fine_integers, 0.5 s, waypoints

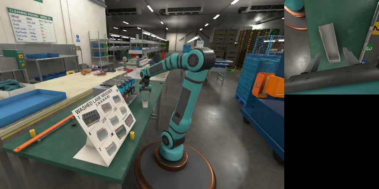R 438 122 66, 0 0 -100, 22 98 0, 72. Base. Camera -708 437 531, 91 -23 -34, -24 -97 2
43776,12191,6625,3431,31219,-28,7212,0,0,0

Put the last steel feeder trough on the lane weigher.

43946,12162,1577,3429,31219,-23,7212,3,-8,0
